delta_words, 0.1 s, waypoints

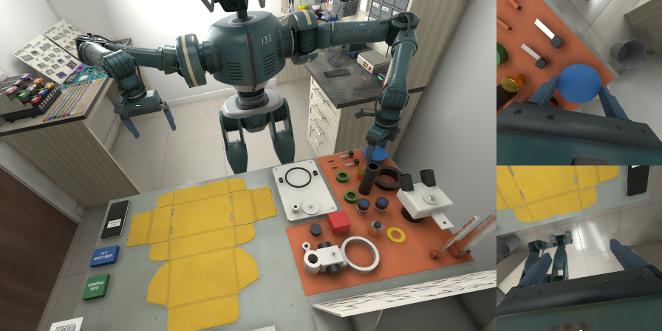R -362 421 590, 0 100 0, -99 0 -16, 110. L 373 630 604, 0 100 -1, 78 0 63, 78. Base. Camera 667, -10 73 68, 99 14 0

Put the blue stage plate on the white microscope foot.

R right 0 L left 90 up 30 near 20 cw 9 close 10 B500500500
